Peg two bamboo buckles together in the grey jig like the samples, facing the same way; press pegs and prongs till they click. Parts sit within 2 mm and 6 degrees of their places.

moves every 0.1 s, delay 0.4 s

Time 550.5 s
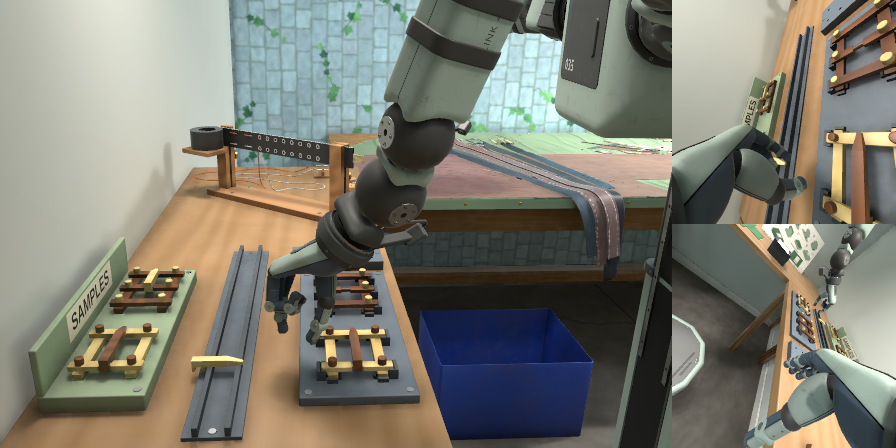C520 R535586514500600500461500408080t513490603i518589604m503590605r489590602e580503585 L487589399487598484582501442015t513480604i513441606m506463562r492466555e534478374

L487499498500518500500
L487500498500518501500
L487500498500517501500
L487499498500517500500
L487499497499517500500
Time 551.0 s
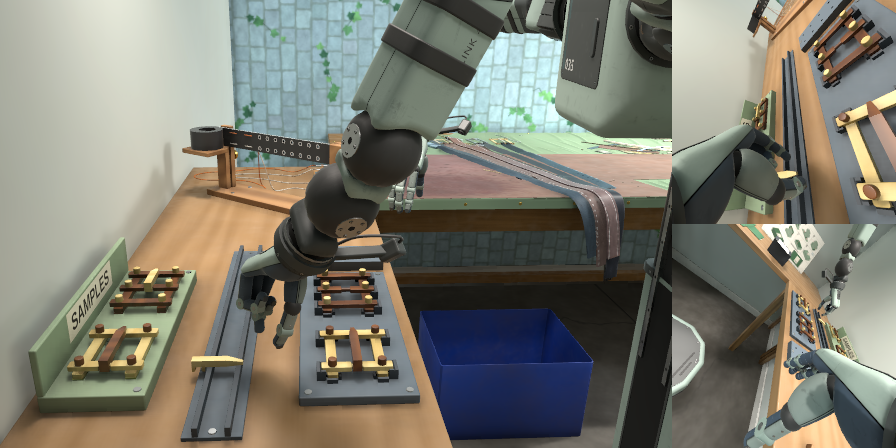C520 R535586514500600500461500408080t513490603i518589604m503590605r489590602e580503585 L479589398483598488559501419015t513480604i513441606m506463562r492466555e533482374

L487500497500517500500
L488502498500517500500
L490505498500514501500
L492507498500511501500
L495506498500507500500
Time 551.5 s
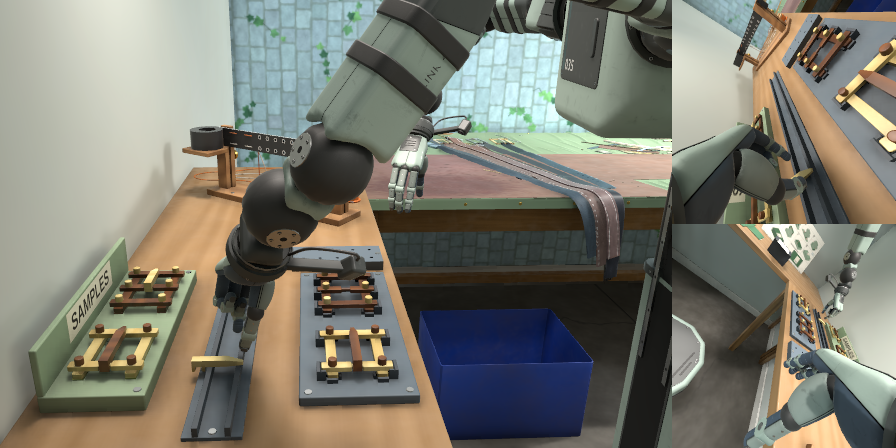C520 R535586514500600500461500408080t513490603i518589604m503590605r489590602e580503585 L471589397479598494529500404015t513480604i513441606m506463562r492466555e530489375

L498505499500504500500
L500503500
hold
hold
hold
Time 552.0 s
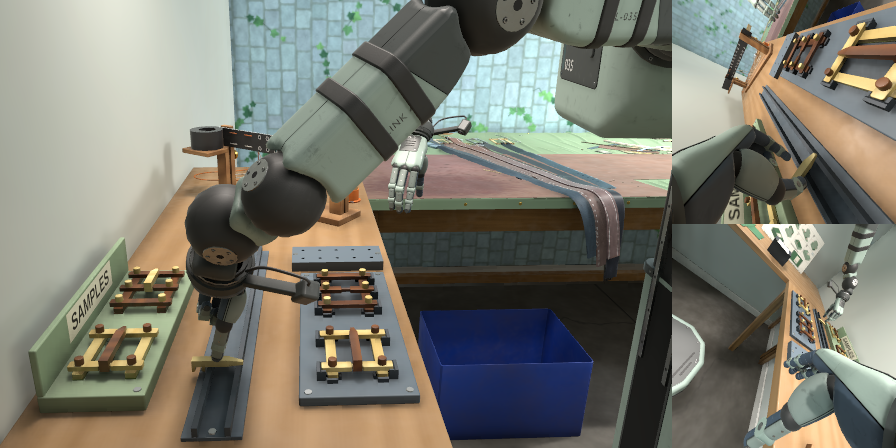C520 R535586514500600500461500408080t513490603i518589604m503590605r489590602e580503585 L466592396478598498505500400015t513480604i513441606m506463562r492466555e528502376

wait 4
L501502500t500497500i500504500
L501507500500501500500t500495500i500506500
L502510500i500506500
L502509500t500496500i501506500
L501505501t500496500i501506500
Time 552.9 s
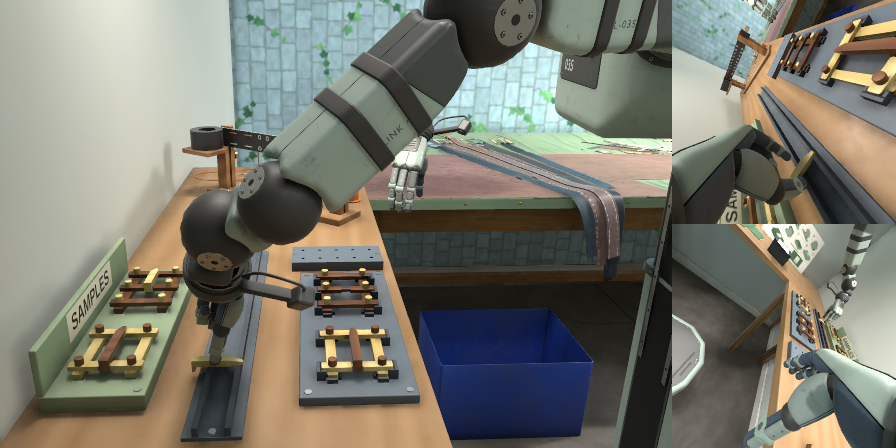C520 R535586514500600500461500408080t513490603i518589604m503590605r489590602e580503585 L465593396478598499504500400015t513480604i513441606m506463562r492466555e528504376

Lt500496500i501506500
Lt499496500i500506500
Lt499496500i500506499
Lt500498499i501504498
Lt500497499i501505498m500500498r500500498
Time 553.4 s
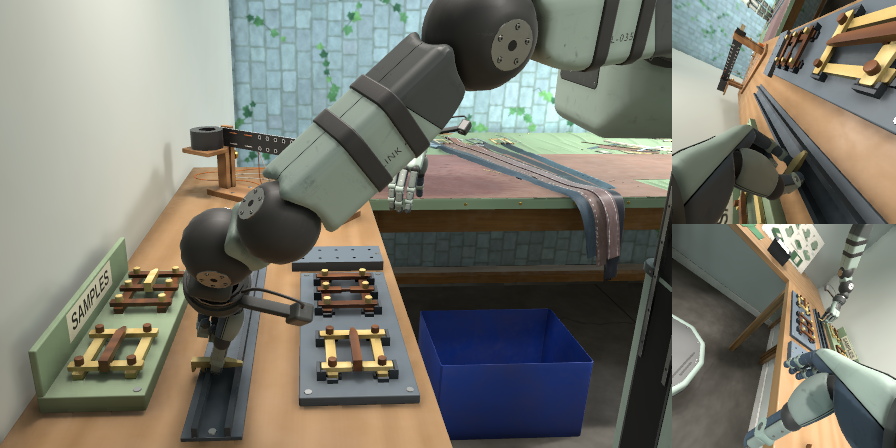C520 R535586514500600500461500408080t513490603i518589604m503590605r489590602e580503585 L465597396478598499503500400004t513474604i514450606m506463563r492466555e528508377

L502496499i501504498m500500497
L502490500r500500497
L502484501500499500500m500500497
L503482503500498500500
L506484507500494500500
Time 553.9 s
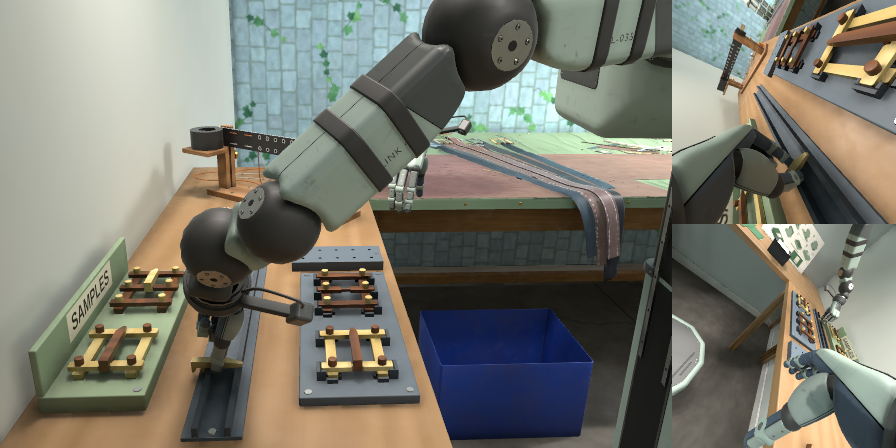C520 R535586514500600500461500408080t513490603i518589604m503590605r489590602e580503585 L465597397478598499503500400002t513473605i514454605m506463562r492466554e528508377

L510489513500489500500
L513494518500485500500
L515497521500483500500
L516499521500482500500
L516499521500481500500
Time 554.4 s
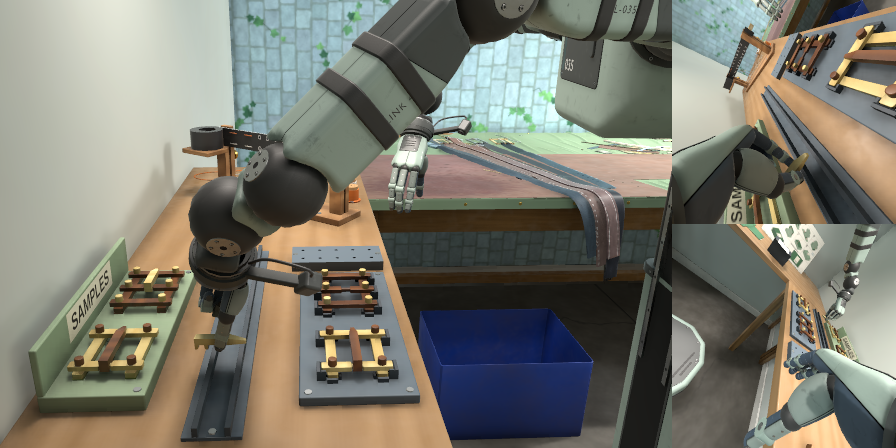C520 R535586514500600500461500408080t513490603i518589604m503590605r489590602e580503585 L467590398479598498510500400002t513473605i514454605m506463558r492466552e528499377

L516499521500481500500
L516499521500481500500
L516499521500481500500
L515499521500482500500
L515500521500482500500
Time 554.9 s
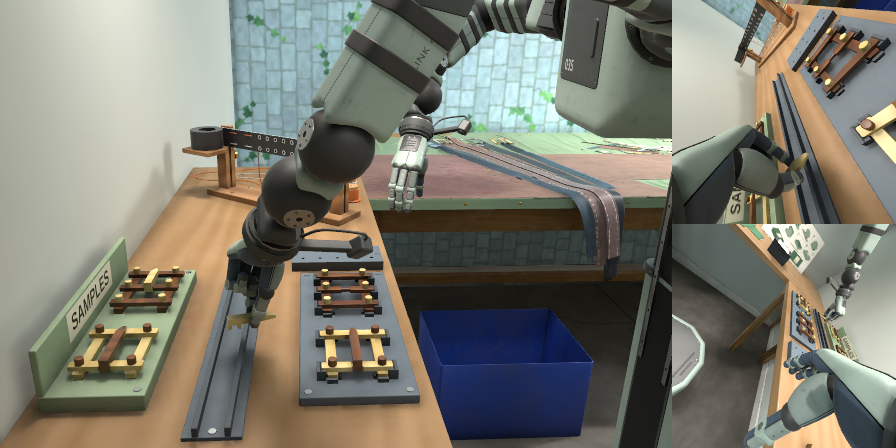C520 R535586514500600500461500408080t513490603i518589604m503590605r489590602e580503585 L474589409480598491542500409002t513473605i514454605m506463558r492466552e528485382

L516499521500481500500
L516499521500481500500
L515499521500482500500
L515500521500481500500
L515499520500481501500
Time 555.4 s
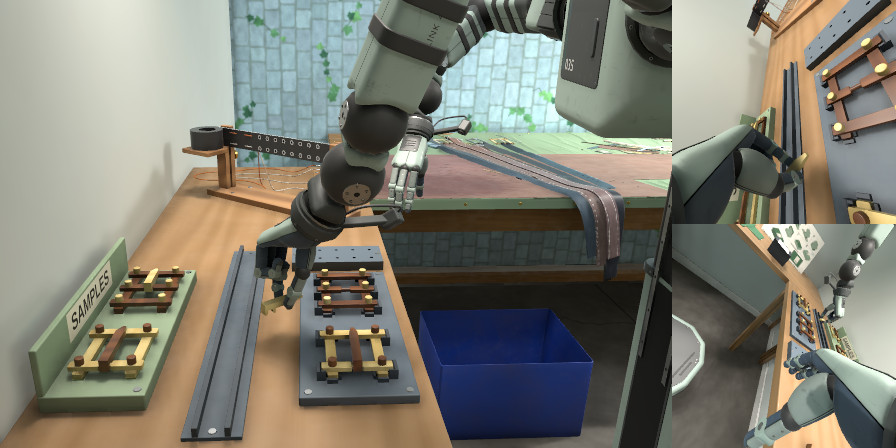C520 R535586514500600500461500408080t513490603i518589604m503590605r489590602e580503585 L482589420485598485570500429002t513473605i514454605m506463558r492466552e528478389

L516499520500481500500
L516500520500481500500
L515500520500481500500
L515499520500480500500
L514500519500481500500
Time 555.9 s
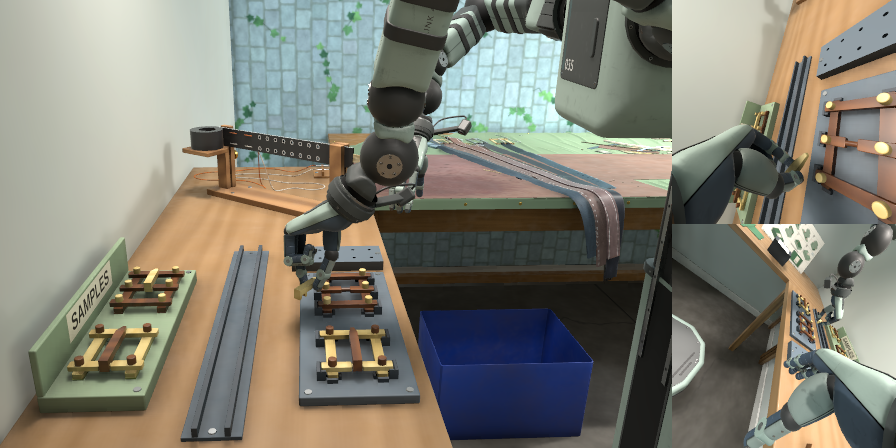C520 R535586514500600500461500408080t513490603i518589604m503590605r489590602e580503585 L490589431490598481590501457002t513473605i514454605m506463558r492466552e527476403

L514502518500482500500
L513504515500484500500
L511506512500487500500
L507506507500491501500
L504505503500495501500
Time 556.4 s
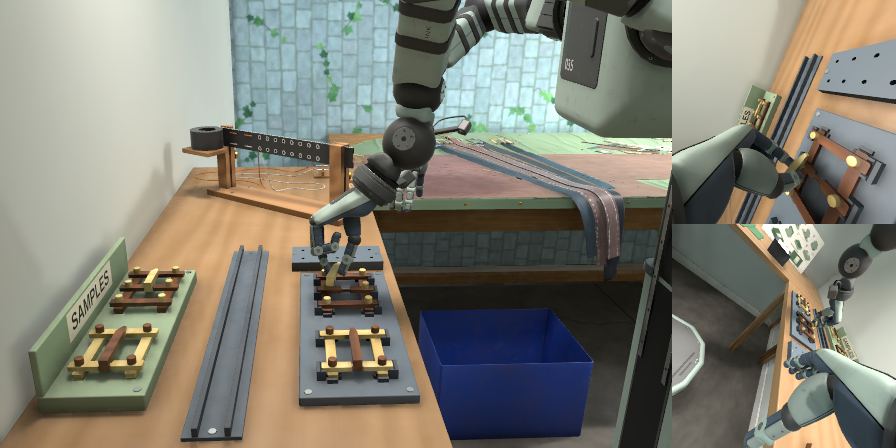C520 R535586515500600500461500408080t513490603i518589604m503590605r489590602e580503585 L498589442498598479599500490002t513473605i514454605m506463558r492466552e527480423

L502503501500498500500
hold
L501500499
hold
hold
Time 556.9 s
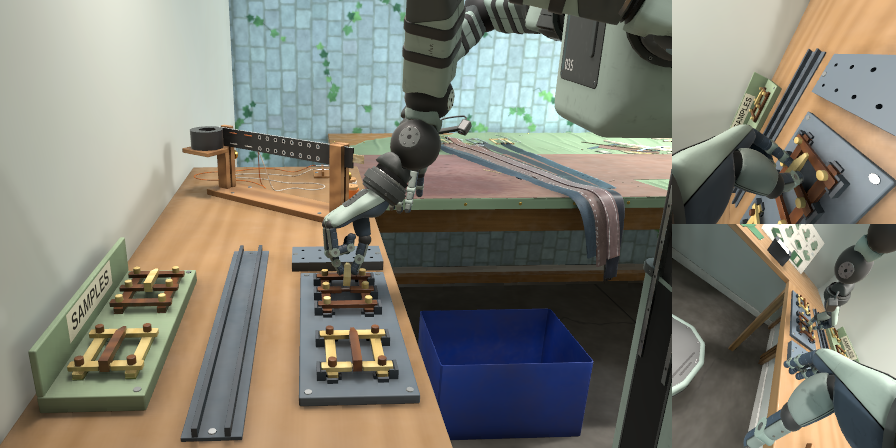C520 R535586515500600500461500408080t513490603i518589604m503590605r489590602e580503584 L502592447501598478600501508002t513473605i514454605m506463558r492466552e529485434

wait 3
L500499499500499500500
L499499498500496500500
L499500498499494500500
L499501498499495500500
L499501498499497500500
L500502498
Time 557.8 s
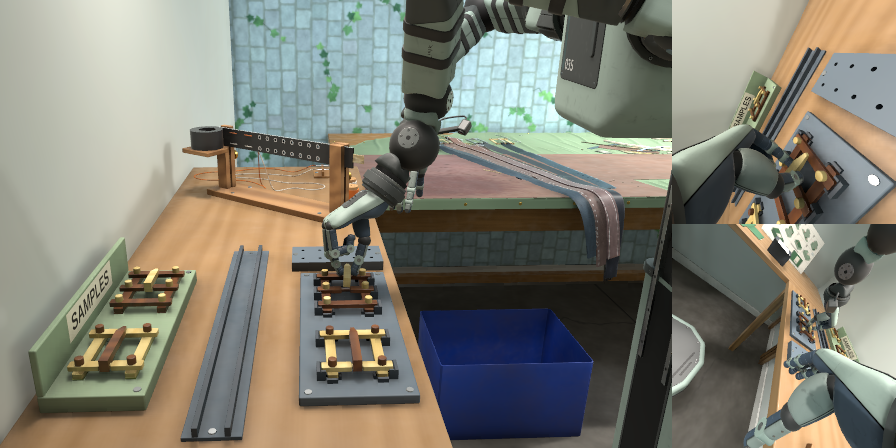C520 R535586514500600500461500408080t513490603i518589604m503590605r489590602e580503584 L502592447501598478600501509002t513473605i514454605m506463558r492466552e529486434

L501503499
L501504499
L501503499
L501502499
L501501499
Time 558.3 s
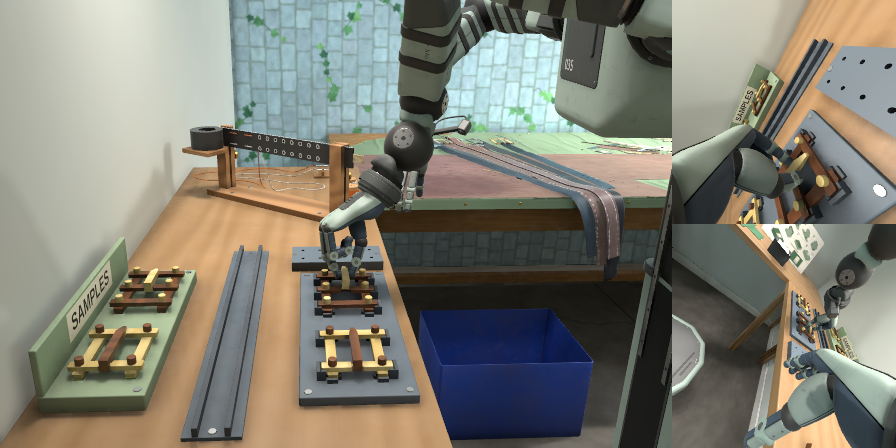C520 R535586515500600500461500408080t513490603i518589604m503590605r489590602e580503584 L501593447503597477599501515002t513473605i514454605m506463558r492466552e529487435

L501501499
hold
hold
Lt500497499i500503499
L501499499501500500500t500499500i500501500
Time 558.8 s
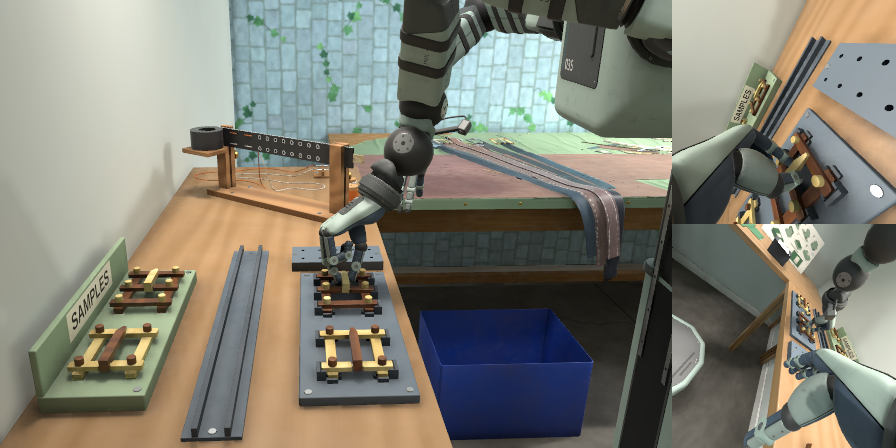C520 R535586514500600500461500408080t513490603i518589604m503590605r489590602e580503584 L501595447503597477599501515002t513473605i514454605m506463558r492466552e529489435

L501499499502500500500t500501500i500499500
L501499499502500501500
Lt500501500i500499500
Lt500501500i500499500
Lt500503500i500497500
L501499499t500506500i499492500m500500501r500500501
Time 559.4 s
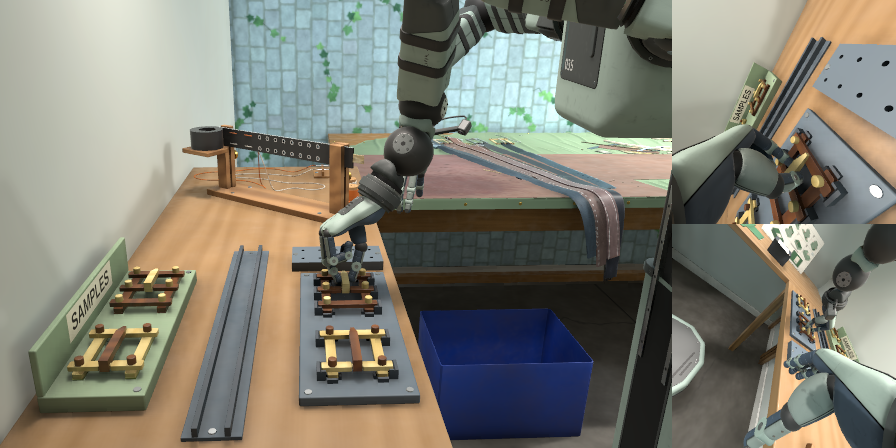C520 R535586515500600500461500408080t513490603i518589604m503590605r489590602e580503584 L501595447503598478599500515003t513474605i514453605m506463558r492466552e528489435

L501498499t500506500i499490500m500500502r500500502
L501497499t500503500r500500503
L501496499m500500502
L501493499
L501489499m499500502
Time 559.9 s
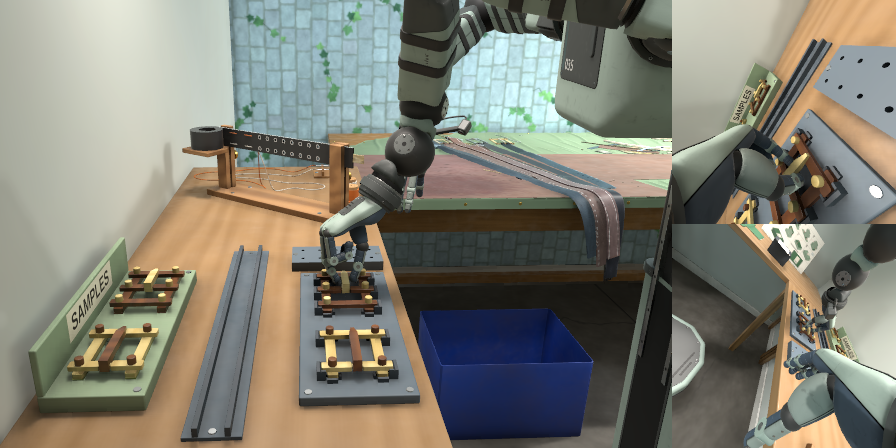C520 R535586515500600500461500408080t513490603i518589604m503590605r489590602e580503584 L501595447502598479599501515008t513477605i514449605m506463558r492466552e528489435

L501488499
L501489499
L501492499m500500501
L501495499
hold
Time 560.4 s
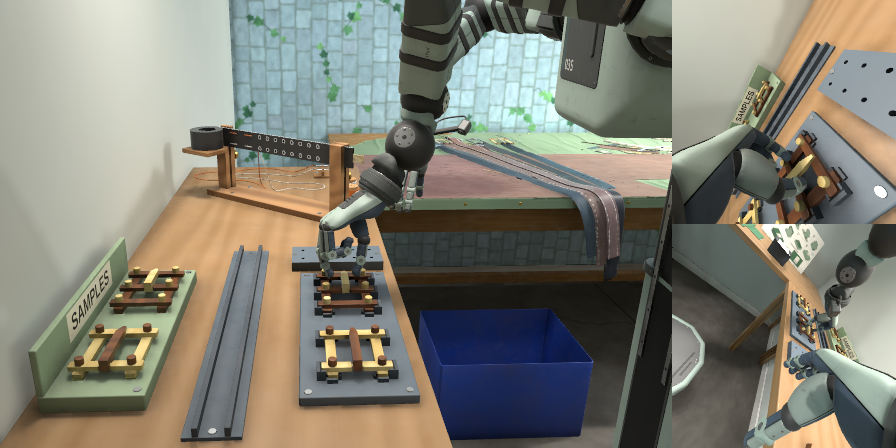C520 R535586514500600500461500408080t513490603i518589604m503590605r489590602e580503584 L501592447502598479599501515015t513480605i513442605m505463561r492466555e529486434

L501499499
hold
hold
Lt504498500i500497500m500500501
Lt524487498i500480500m499498514r500501506
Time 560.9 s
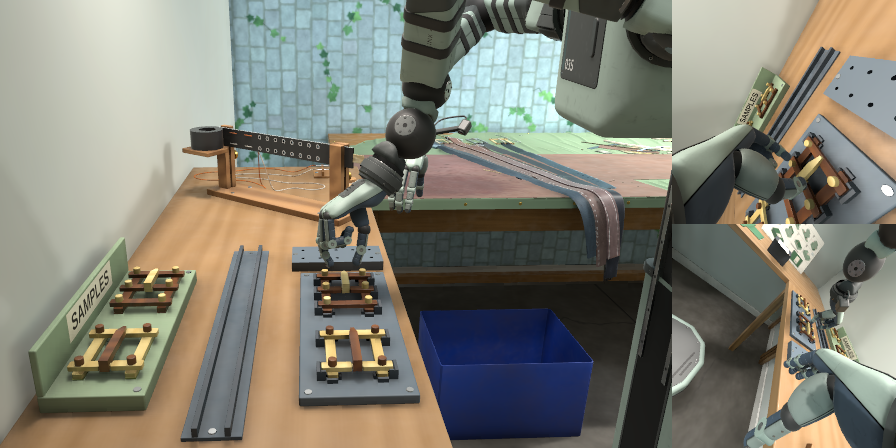C520 R535586514500600500461500408080t513490603i518589604m503590605r489590602e580503584 L501588447502598479599501515015t513480605i513441605m505463562r492466555e529483433

Lt540471487i500459492m498477537r499493528
Lt539456473i506449481m498434537r496459545
Lt517449464i506462480m499417512r494421526
Lt495458468i508478483m500431485r495420497
Lt487475481i505491491
Lt491490493i503502502m501489491r499482486
Lt499503504i500537517m500514510r500503503
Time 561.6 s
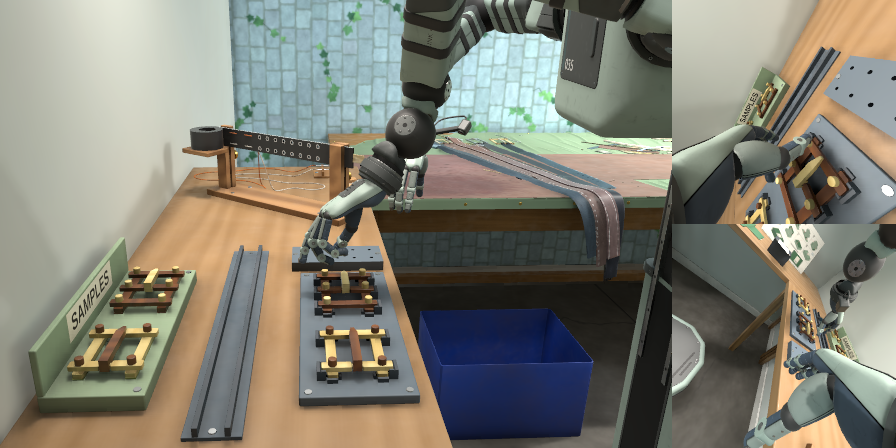C520 R535586514500600500461500408080t513490603i518589604m503590605r489590602e580503584 L501588447502598479599501515025t557447588i516395595m503423606r490446596e529483433

Lt499514514i497574503m500563517r502545519
Lt491523519i496574467m501590487r505582499
Lt479525516i496544454m501572456r506577463
Lt482516509m501533454r505543451
Lt490510504
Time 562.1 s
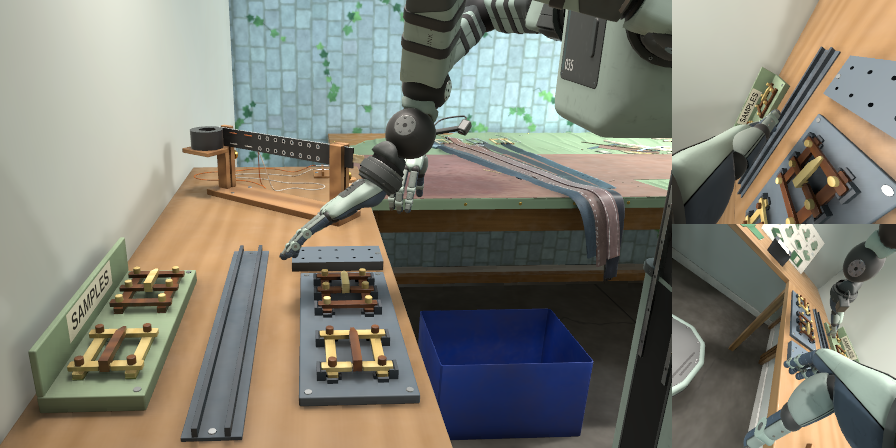C520 R535586514500600500461500408080t513490603i518589604m503590605r489590602e580503584 L501588447502598479599501515010t549416566i521404597m504382595r486384587e529483433

Li500500497
Lt499503501m500499495r500500495
Li500500499r500499496
L501500499501502500500
L501500498501506500500
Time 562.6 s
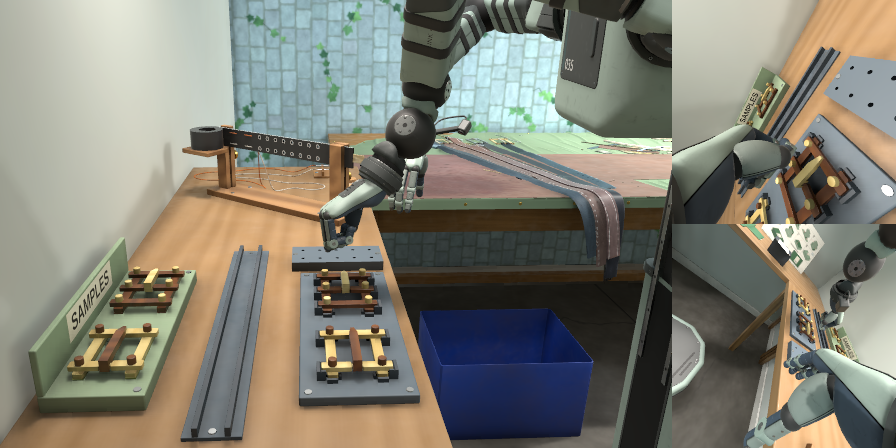C520 R535586514500600500461500408080t513490603i518589604m503590605r489590602e580503584 L501588447502598479599501515000t530443585i517465554m504467558r492469554e529483433

L500501498501511500500
L500501498502515501500
L500502498502517501500
L501502497502518501500
L501502497503518501500
